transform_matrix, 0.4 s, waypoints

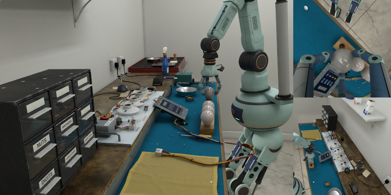R 269 95 996, 0 0 -100, 12 99 0, 55, tips 0 -34 146, 31 18 146, -32 18 146. Base. Camera 778 1515 1385, -11 -96 -27, -99 13 -4
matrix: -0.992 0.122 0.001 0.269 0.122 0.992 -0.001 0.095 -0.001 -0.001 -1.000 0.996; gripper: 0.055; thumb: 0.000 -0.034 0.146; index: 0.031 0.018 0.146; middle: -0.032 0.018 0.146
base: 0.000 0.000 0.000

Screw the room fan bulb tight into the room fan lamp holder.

matrix: -0.999 -0.043 -0.005 0.310 -0.043 0.999 -0.005 0.061 0.005 -0.005 -1.000 1.067; gripper: 0.040; thumb: 0.000 -0.021 0.142; index: 0.014 0.008 0.141; middle: -0.015 0.009 0.141
